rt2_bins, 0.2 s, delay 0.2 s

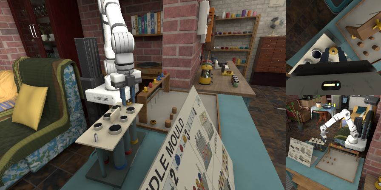R 397 -391 171, 1 0 -100, 57 82 0, 29. Base. Camera 667 -841 416, -38 84 -39, 92 40 -5

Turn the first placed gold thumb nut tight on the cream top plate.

0 128 128 128 128 128 128 154 128 128 128
